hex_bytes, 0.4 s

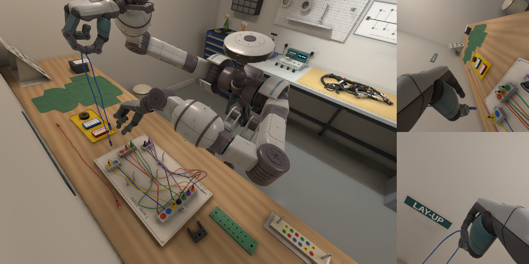R -312 214 537, -30 90 -31, -62 -43 -66, 0, tips 24 50 134, 28 65 135, 9 56 78. L -275 544 587, -48 79 -38, 73 12 -67, 9, tips 21 -37 153, 23 -79 155, 9 -54 93. Base. Camera 777, 7 67 74, 99 -11 0

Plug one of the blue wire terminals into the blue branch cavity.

800800800800800800FFF8008008008008008008008008007F07BCA69800800800EB5800800800800800800800800800800800800
